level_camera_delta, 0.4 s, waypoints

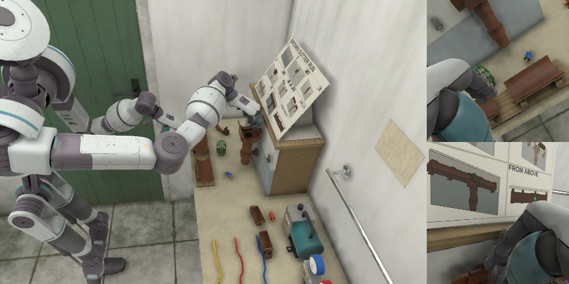R 202 871 1103, 28 96 3, 76 -20 -62, 0, tips 21 51 153, 34 63 154, 8 64 154. L -174 1012 1137, 0 100 0, -99 0 -13, 119, tips 21 14 152, 30 -130 154, 6 -130 154. Base. Camera 1161, 1 66 75, 100 -2 0

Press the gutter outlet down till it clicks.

R469477495498482509524t500484500i500517500m500516501 L504497501500500500500 B500500500
